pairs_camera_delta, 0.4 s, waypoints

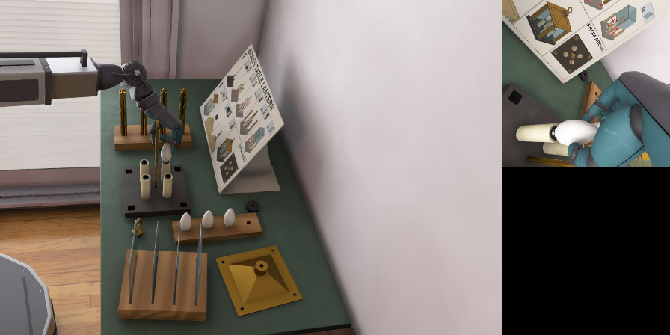R -243 -54 1459, -14 94 32, 99 11 11, 12, tips 15 25 122, 15 68 123, 6 37 87, -9 32 78, -18 32 70. Base. Camera 1906, 15 -73 -67

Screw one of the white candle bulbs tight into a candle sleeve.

position x=+0 y=+0 z=+1 rotation rx=+0.0 ry=+0.0 rz=+0.0 grip=-12 thumb thumb_x=+1 thumb_y=+12 thumb_z=-3 index index_x=+1 index_y=-9 index_z=-2 middle middle_x=+0 middle_y=-2 middle_z=-4 ring ring_x=+0 ring_y=-1 ring_z=-4 little little_x=+1 little_y=-1 little_z=-3
